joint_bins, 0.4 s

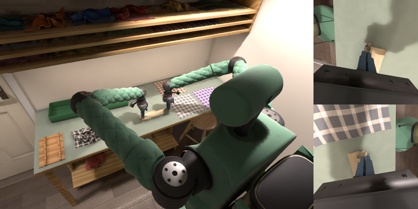R joints 92 43 -118 100 97 -69 -31, 733 -237 53, -20 2 -98, -97 11 20, 3. L joints 92 19 -117 89 103 -69 -32, 759 -8 54, -20 2 -98, 97 -11 -20, 3. Torso joints 701. Base. Camera -77 426 1045, 61 -41 -68, -52 -85 4

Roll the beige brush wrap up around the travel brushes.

124 123 132 113 143 118 114 14 124 124 132 112 140 116 115 14 128 128 128 128
